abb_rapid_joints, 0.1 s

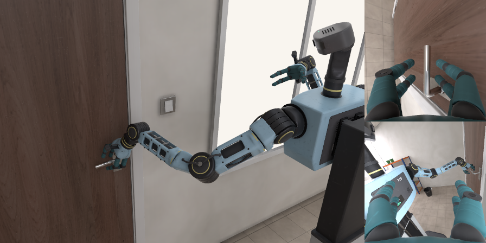R joints 32 26 1 118 128 -94 75, 332 -102 1347, -35 93 -7, 89 31 -32, 112, tips 19 -66 131, 19 66 131, -19 66 131, -19 -66 131. L joints 25 50 1 70 -148 64 -9, 571 631 1037, 52 36 -77, 83 0 56, 40, tips 18 28 131, 19 -28 131, -19 -28 131, -19 28 131. Torso joints 828. Camera -604 1062 1820, 75 -50 -44, -54 -84 3
T_ROB_R: MoveAbsJ [31.8,25.5,1.3,118.3,128.3,-93.8,75.2], vmax, fine, tool0;
T_ROB_R: g_MoveTo 111.7;
T_ROB_R: Set_thumb [18.6,-65.8,131.2];
T_ROB_R: Set_index [18.6,65.7,131.2];
T_ROB_R: Set_middle [-18.6,65.7,131.2];
T_ROB_R: Set_ring [-18.6,-65.7,131.2];
T_ROB_L: MoveAbsJ [24.8,50.1,0.8,69.5,-147.7,63.9,-8.5], vmax, fine, tool0;
T_ROB_L: g_MoveTo 40.4;
T_ROB_L: Set_thumb [18.3,28.2,131.4];
T_ROB_L: Set_index [18.6,-28.4,131.3];
T_ROB_L: Set_middle [-18.6,-28.4,131.3];
T_ROB_L: Set_ring [-18.6,28.3,131.3];
Set_torso [828.5];

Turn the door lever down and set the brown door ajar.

T_ROB_R: MoveAbsJ [31.8,25.5,1.3,118.4,128.4,-93.8,75.3], vmax, fine, tool0;
T_ROB_L: MoveAbsJ [28.4,49.7,-3.2,63.7,-147.8,60.1,-8.9], vmax, fine, tool0;
T_ROB_L: g_MoveTo 40.6;
T_ROB_L: Set_thumb [18.3,28.4,131.4];
T_ROB_L: Set_index [18.6,-28.6,131.5];
T_ROB_L: Set_middle [-18.6,-28.6,131.5];
T_ROB_L: Set_ring [-18.6,28.6,131.5];
